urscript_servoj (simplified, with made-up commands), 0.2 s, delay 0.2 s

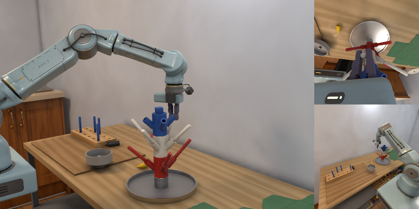R joints 5 53 -34 66 5 82 95, 661 -228 235, 0 0 -100, 41 -91 0, 10. Torso joints 582. Base. Camera -106 -1153 521, 58 79 -20, 80 -60 -3
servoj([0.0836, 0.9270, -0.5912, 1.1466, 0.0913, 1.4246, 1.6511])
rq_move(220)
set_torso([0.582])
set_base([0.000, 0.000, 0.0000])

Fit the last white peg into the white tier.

servoj([0.0871, 0.9231, -0.5889, 1.1853, 0.1079, 1.3909, 1.6463])
rq_move(254)
set_base([0.000, 0.000, -0.0002])
